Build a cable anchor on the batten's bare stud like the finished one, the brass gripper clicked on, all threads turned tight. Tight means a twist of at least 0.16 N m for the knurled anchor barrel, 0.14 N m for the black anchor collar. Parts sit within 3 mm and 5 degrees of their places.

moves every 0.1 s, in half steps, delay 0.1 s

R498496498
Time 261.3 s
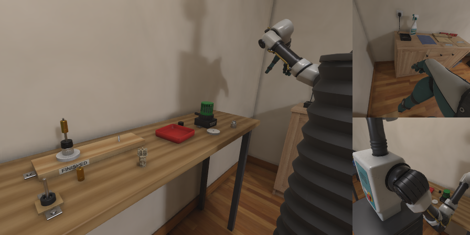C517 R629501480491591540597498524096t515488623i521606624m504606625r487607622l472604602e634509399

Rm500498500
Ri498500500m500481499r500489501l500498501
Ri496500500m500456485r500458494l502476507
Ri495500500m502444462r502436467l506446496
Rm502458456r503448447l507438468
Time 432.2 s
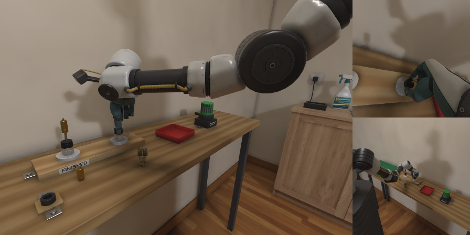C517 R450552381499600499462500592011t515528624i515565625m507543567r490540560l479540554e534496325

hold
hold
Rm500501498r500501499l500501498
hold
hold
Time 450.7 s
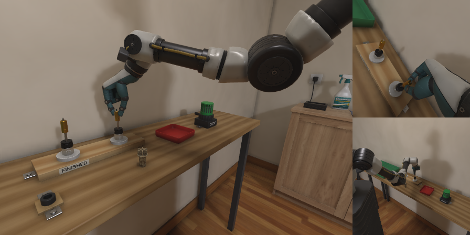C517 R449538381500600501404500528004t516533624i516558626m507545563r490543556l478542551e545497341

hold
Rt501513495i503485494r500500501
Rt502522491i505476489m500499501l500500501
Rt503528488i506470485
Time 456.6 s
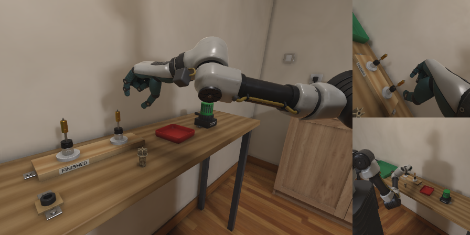C517 R469523364456581539417446516025t515519624i515574625m506544574r490540566l479539559e588513333

hold
hold
R498498498
R496498500
hold
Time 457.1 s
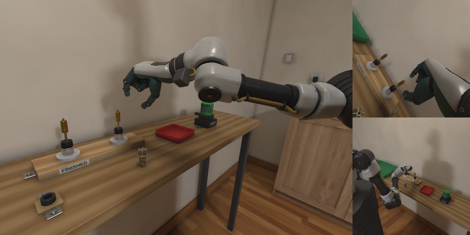C517 R469523364456581539417447516025t515519624i515574625m506544574r490540566l479539559e587513333

hold
hold
hold
hold
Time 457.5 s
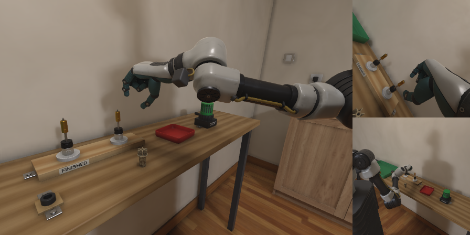C517 R468523364456581539417447516025t515519624i515574625m506544574r490540566l479539559e587513333

hold
hold
hold
hold
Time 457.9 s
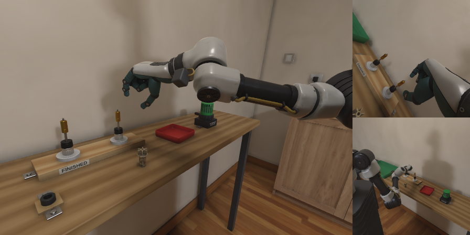C517 R468523364456581539417447516025t515519624i515574625m506544574r490540566l479539559e587513333

hold
hold
hold
hold
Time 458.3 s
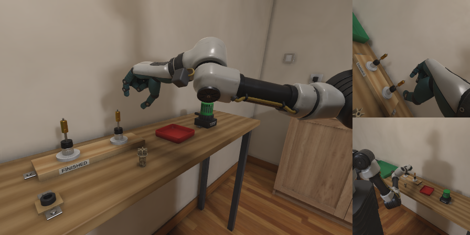C517 R468523364456581539417447516025t515519624i515574625m506544574r490540566l479539559e587513333

done
